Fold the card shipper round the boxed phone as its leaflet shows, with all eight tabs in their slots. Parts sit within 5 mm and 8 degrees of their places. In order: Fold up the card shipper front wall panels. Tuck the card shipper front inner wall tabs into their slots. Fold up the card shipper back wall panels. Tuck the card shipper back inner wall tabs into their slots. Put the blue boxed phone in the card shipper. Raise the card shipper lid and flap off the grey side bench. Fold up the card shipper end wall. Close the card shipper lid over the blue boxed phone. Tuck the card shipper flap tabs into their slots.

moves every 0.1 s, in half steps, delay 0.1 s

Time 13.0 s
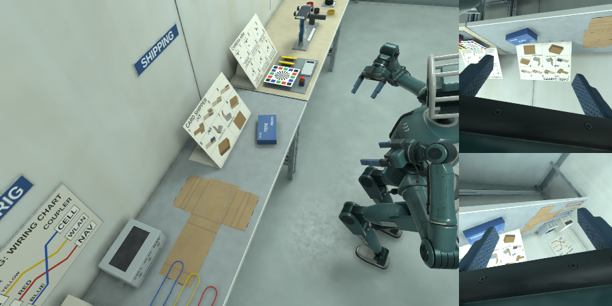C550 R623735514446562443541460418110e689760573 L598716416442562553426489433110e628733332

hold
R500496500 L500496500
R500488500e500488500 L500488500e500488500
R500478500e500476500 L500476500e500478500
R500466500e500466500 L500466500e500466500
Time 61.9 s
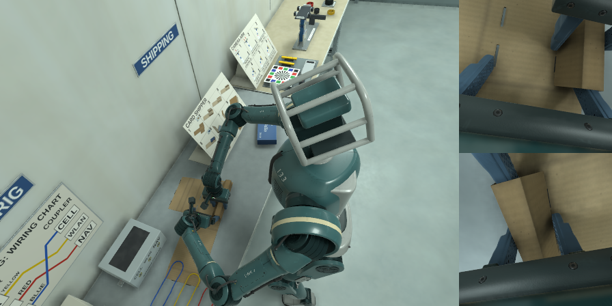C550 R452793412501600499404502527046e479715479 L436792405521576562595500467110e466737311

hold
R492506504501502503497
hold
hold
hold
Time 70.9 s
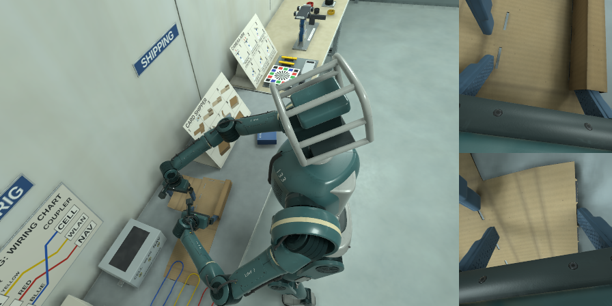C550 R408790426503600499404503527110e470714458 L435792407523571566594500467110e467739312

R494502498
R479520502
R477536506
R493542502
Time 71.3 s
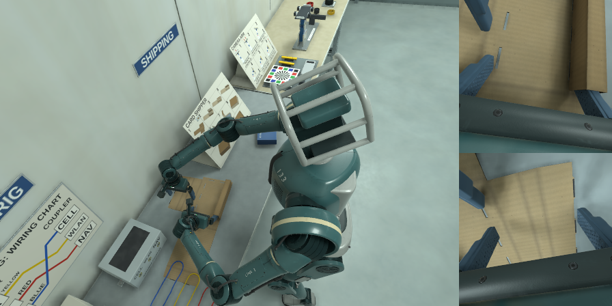C550 R407789426505600498404505527110e470714455 L435792407523571566594500467110e467739312

R507530498
R516514495e503502524
R516508496e501496523
R511504497
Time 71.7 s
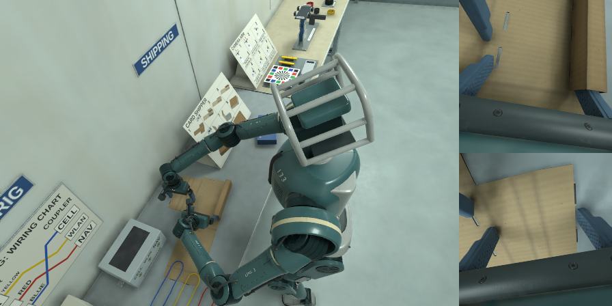C550 R407794426504600498404504527110e470716454 L435792407523571566594500467110e466739312

R510498495
R510488495
R514478494
R517470493
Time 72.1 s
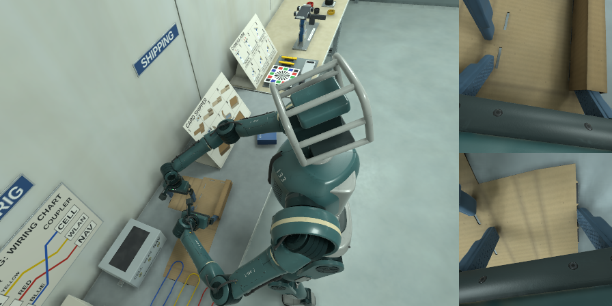C550 R407793426503600499404503527110e470714456 L435792407523571566594500467110e467739312

R524466491
R529464488
R531468487
R531476489
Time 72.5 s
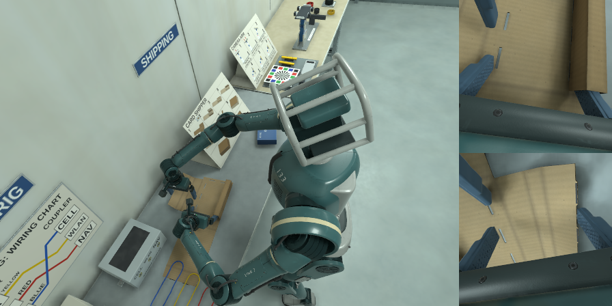C550 R410785425503600499404503527110e471711463 L435792407523571566594500467110e467739312

R513484498
hold
hold
hold
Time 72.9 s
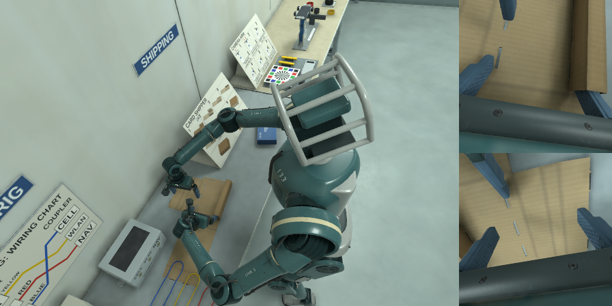C550 R415781424505600498404505527110e471709467 L435792407523571566594500467110e467739312

hold
hold
R497504501
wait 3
R474508509500502500500
R453516517500504500500
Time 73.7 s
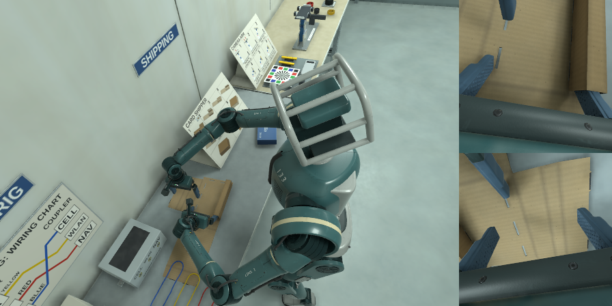C550 R414781424505600498404505527110e471709466 L435792407523571566594500467110e467739312

R453534517
R465548510
R484554505
R496548501
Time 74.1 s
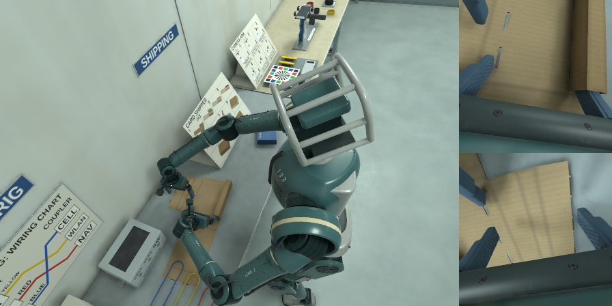C550 R406787427505600498404506529110e470712456 L435792407523571566594500467110e467739312

R507534498
R512516495
R511500497
R511490497e496486520
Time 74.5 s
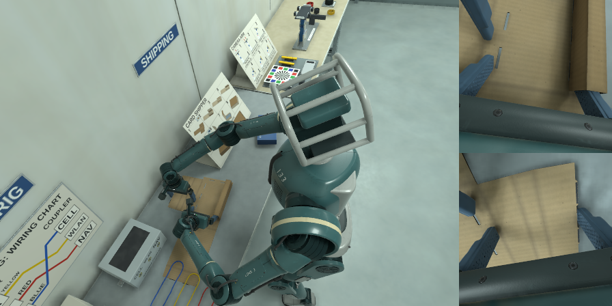C550 R407794426504600498404505529110e471716455 L435792407523571567594500467110e467739312

R514480496
R517472493499502496500
R523468493
R528468492
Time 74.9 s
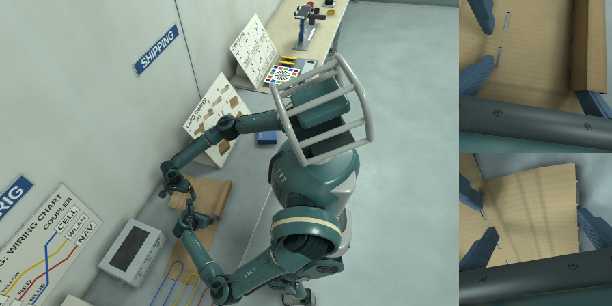C550 R408789426503600498404503529110e470712460 L435792407523571567594500467110e466739312

R528470490
R528476492
R519488493
hold
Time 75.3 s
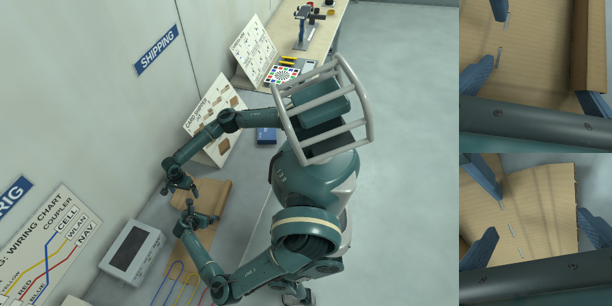C550 R413782424504600499404504529110e471709466 L435792407523571567594500467110e467739312

hold
hold
R479508506
R461516511
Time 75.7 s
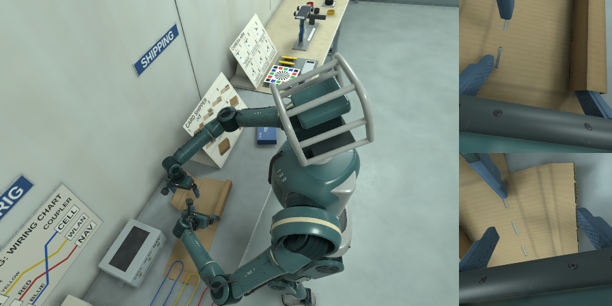C550 R414781424504600498404504529110e471708467 L435792407523571567594500467110e467739312

R456530514
R465544510
R481554507
R496552501
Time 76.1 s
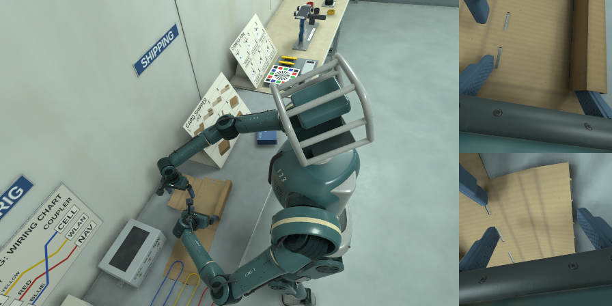C550 R407787426505600498405506529110e470712457 L435792407523571567594500467110e466739312

R509528497
R519498493
R523474493
R528464492e502476547
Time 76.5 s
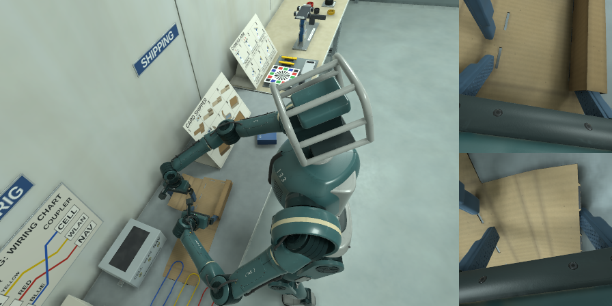C550 R408792426505600498404505529110e471715457 L435792407523571567594500467110e466739312

R533472489e504478541
R535486490e505486533
R528512492
R521534494
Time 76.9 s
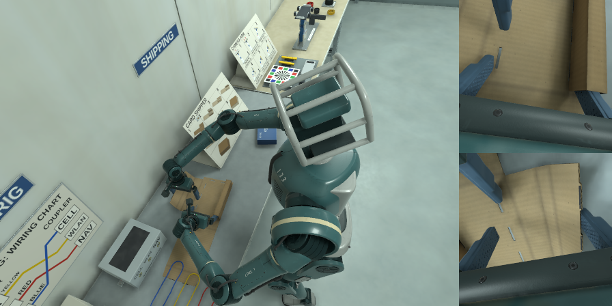C550 R414785424504600498404504529110e471710466 L435792407523571567594500467110e467739312

R519546493
R521548492
R526532491
R530522490
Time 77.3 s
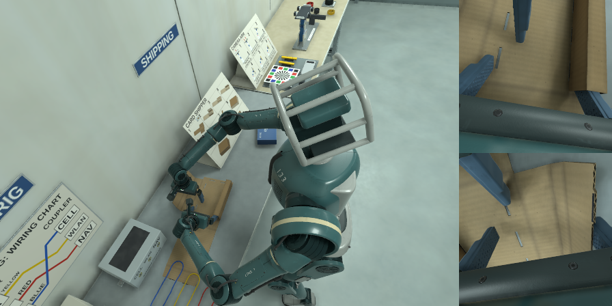C550 R419793423504600498404505529110e473714467 L435792407523571567594500467110e466739312

R526512491
R523506493
R519498493
R514488494
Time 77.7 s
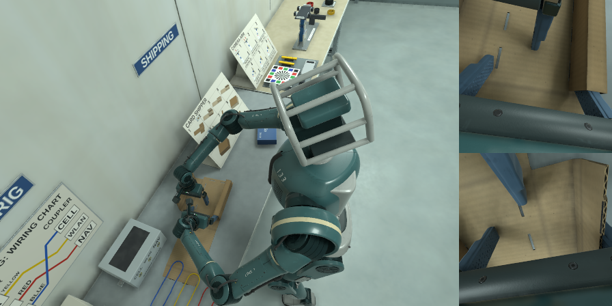C550 R423794421503600498404504529110e474715470 L435792407523571567594500467110e466739312

R515480492 L496526492495496503500
R518478491
R522480490
R524484491499500496490
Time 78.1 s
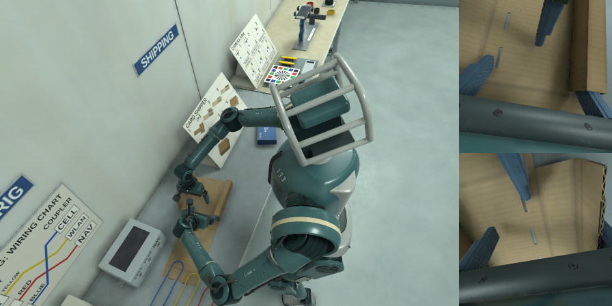C550 R424790421503600499405503530110e474713472 L435792407524571567594500466110e467739312

R526492489
R531500487498500493474
R538508485e502498507
R540510485497498489485
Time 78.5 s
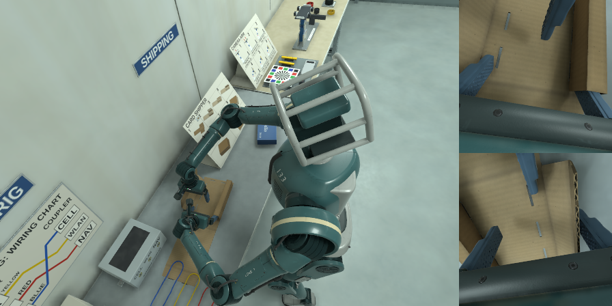C550 R426785421501600499405501530096e475711474 L435792407524571567594500467110e467739312

R528488490
R505456497497498489490
R478424504
R461418511499500497492
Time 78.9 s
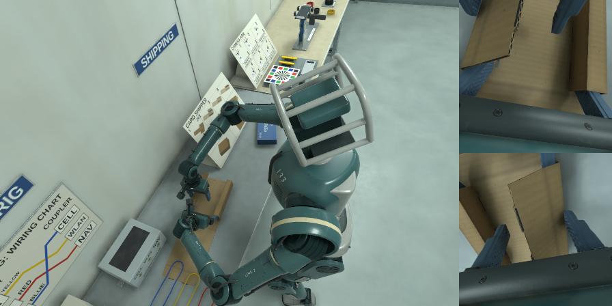C550 R431780419504600499405504530073e475708476 L435792407523571567594500467110e467739312

R431444520499500497500
R415476526
R437496520
hold
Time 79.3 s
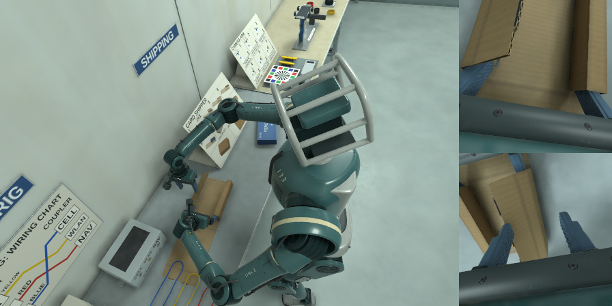C550 R418768423505600498405505530065e472702472 L435792407523571567594500467110e467739312

hold
hold
hold
hold
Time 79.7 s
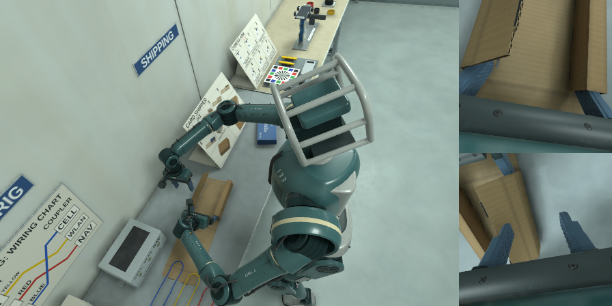C550 R416768424505600498405505530065e471702470 L435792407523571567594500467110e467739312

R495528503497502491508
R494552505493502481516
R499564502494502479500e492530458
R505554497495502484509
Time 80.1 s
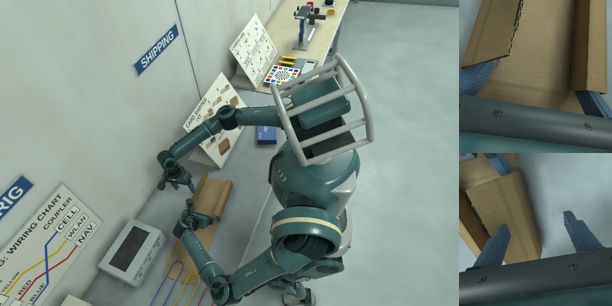C550 R415776424515599495406516530081e470707465 L435792407523571567594500467110e467739312

R519544493496500486500
R528538490495500488496
R533534487
R533532489501500503487
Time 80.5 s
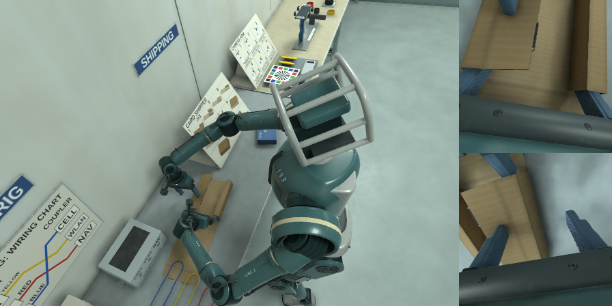C550 R420783423522597492408524530079e471710462 L435792407523571567594500467110e467739312

R528528490506500514500
R523524493508500521488
R516522495508500521500
R509524499507500519493
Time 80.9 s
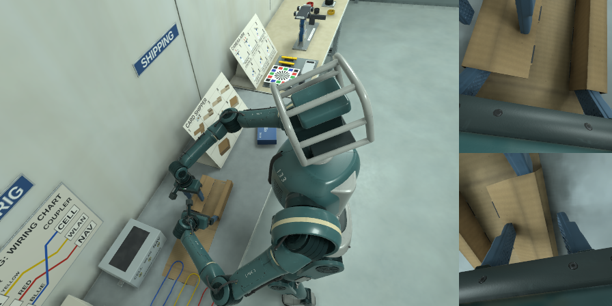C550 R426787421512599496406513531059e473712469 L435792407523571567595500468110e467739312

R499524502505500516500
R492522504505500512492
R490520505502500507500
R490518505503500505490e499498497
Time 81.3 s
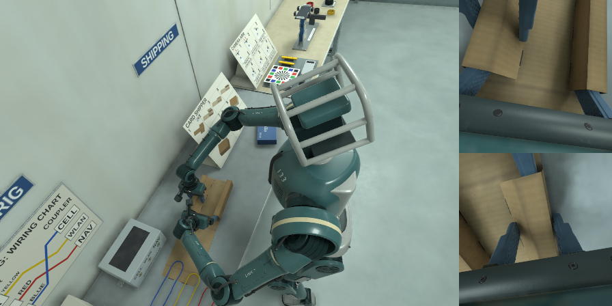C550 R426790420502600499405502531045e475713472 L435792407523571567595500468110e467739312

R487516507501500503489
R490514505502500501490
R487514507502500501490
R487514507501500503490
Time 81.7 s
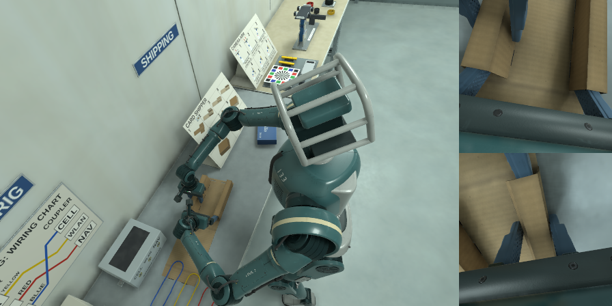C550 R425791421501600499405502531037e474713472 L435792407523571567595500468110e467739312

R489514507501502503490
R490514505501502503490
R492514506501502503490
R492514506503500505490
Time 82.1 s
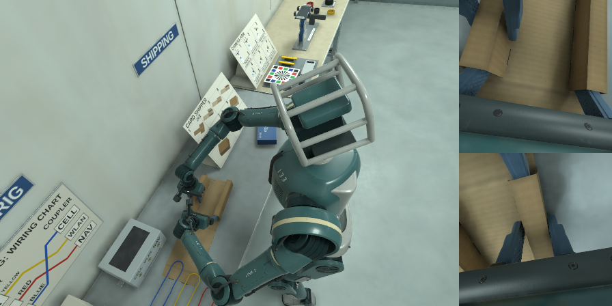C550 R424791421502600499405502531033e474713471 L435792407523571567595500468110e467739312

hold
R497514503501500503494
R499510502500502500500
hold
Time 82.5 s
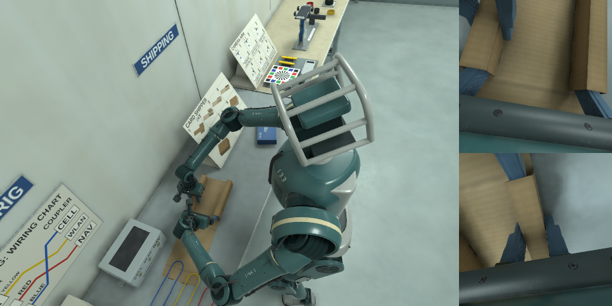C550 R424791421500600499405500530026e474713471 L435792407523571567595500468110e467739312

hold
R515508507500504500500 L513520500495502503500
R532506512500508500500 L528516504495506503500
R557506520501510498500 L551514512495510503500
R574504525501512498505 L567516519495512503500
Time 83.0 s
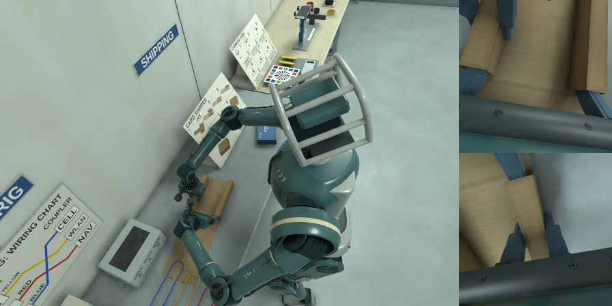C550 R426791422500600499406500533026e475713474 L437792407524571566594500466110e467739311

R579504529500512500500 L574516525496512501500
R578504532500512500500 L573516529497512501500
R579504535501510498500e537490556 L572518533497512501500
R576502538501510498500 L572518537495510503500
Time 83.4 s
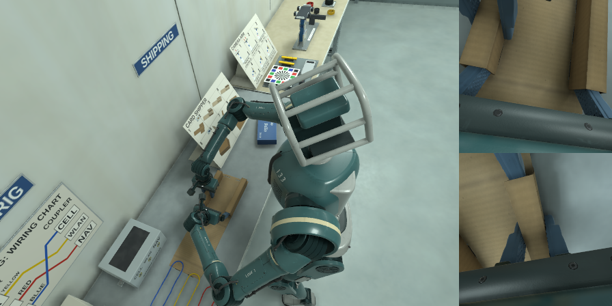C550 R443791429500600499410500543026e485712490 L452792412530571563590500456110e468741312

R577502541501510498500 L573520541495510503500
R573502541501510498500 L571520543497510501500
R560502535500506500500 L558520537497508501500
R544502526500504500500 L542518526497504501500
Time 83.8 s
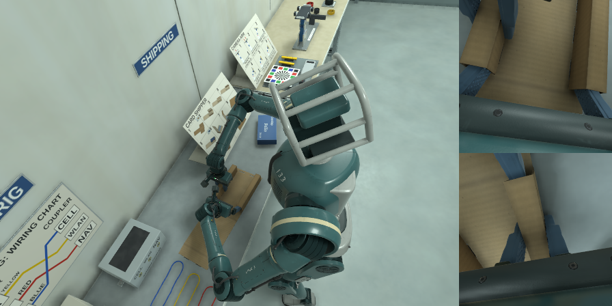C550 R456791437500600500413500549026e492711498 L464792419535572560587500450110e469742316

R525502514 L513500500495502503500
L486480471495502503500
L462452446
R499502502500498500510 L454436433497498501500
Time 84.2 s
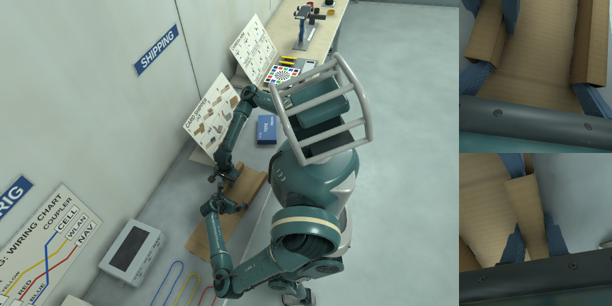C550 R462792440500600499414500552026e497710502 L466790418536573558585500447110e467740313

L445440420495494503500
R497494501500500500519 L441454413493490502500
R498456499 L436462409493488502500
R501420504498498499521 L434466410492488504500
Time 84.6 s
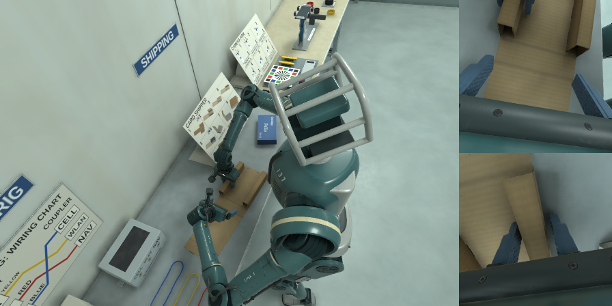C550 R463791440500600499414501551045e497710502 L456779404532575557587500451110e466734303

R514426529487484502500 L434466408492486504500
R531456556474470504523 L434466408492486504500
R544484574462458507500 L434466408492488504500
R548496582456454507521 L435468411492488504500
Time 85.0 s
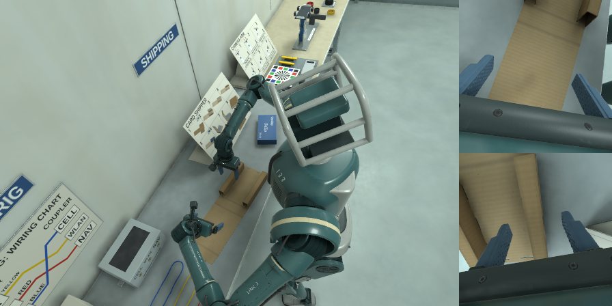C550 R465778446499599490409503541074e507703511 L442772384524579556592500460110e468726290

R550502581458454508500 L444472424493488502500
R547502579460454508516 L453476435495490503500
R545502572464458508500 L465482451495494503500
R541500565467462506506 L473488465496496501500
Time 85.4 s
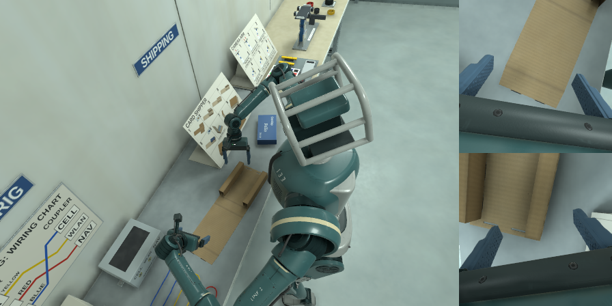C550 R475777463502592460401506509104e534699520 L430765368518582554595501468110e471719283

R531500549473470506500 L485494481
R519498533482480505500 L494498492500498500500
R512500516491488503500
R506500506
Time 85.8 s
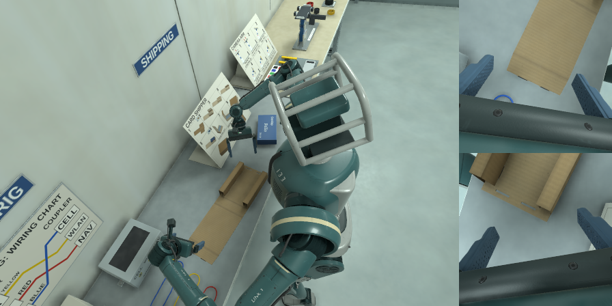C550 R482777473508583444401501487110e542697521 L427764363517583553595500470110e471718281

hold
hold
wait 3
R503500499
hold
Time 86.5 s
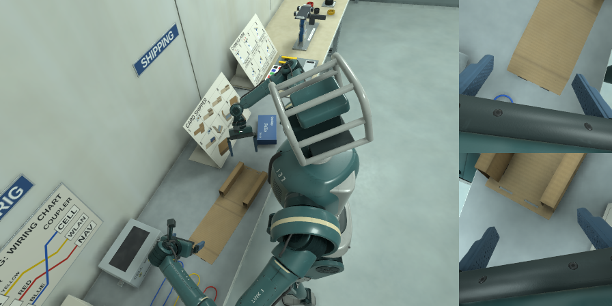C550 R483777474509582443401500485110e543697521 L427764363516583553595500470110e471718281

hold
hold
B498500497
B490499485
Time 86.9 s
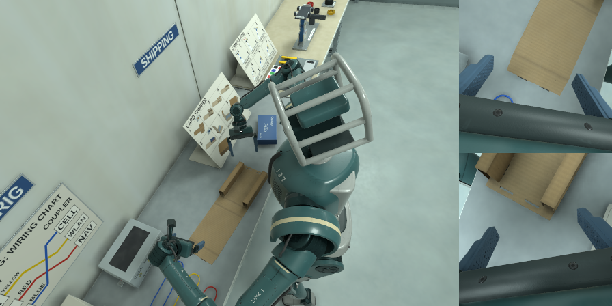C550 R483777474509582443401500485110e543697521 L427764363516583553595500470110e471718281

B477497467
B466496450
L506496502499500502500 B459496441
B458496440
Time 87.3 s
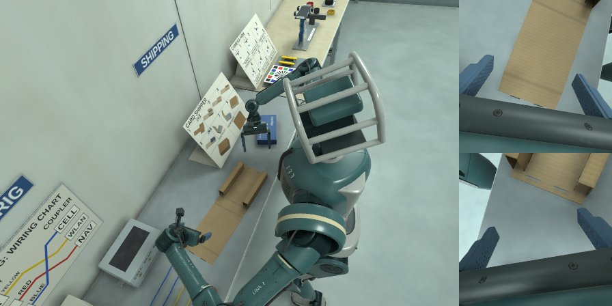C550 R503777480503582443400500495110e562697520 L436764375522583551592500460110e471718287

B463496446
B473497460
B486499479
hold
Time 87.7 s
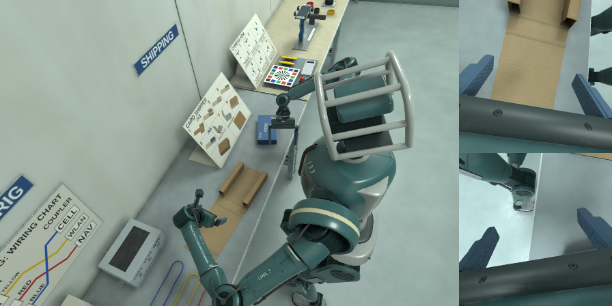C550 R531777484494582443400499510110e599697515 L450763390528583547585501447110e472718299

hold
L497502501
hold
hold
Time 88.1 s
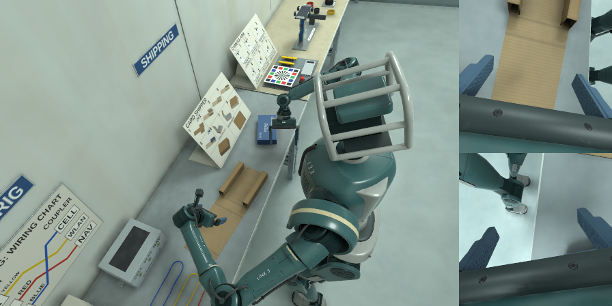C550 R531777484494582443400500509110e600697514 L449764390529583547585501447110e472718299

hold
R484500543
R470498589
R461498612
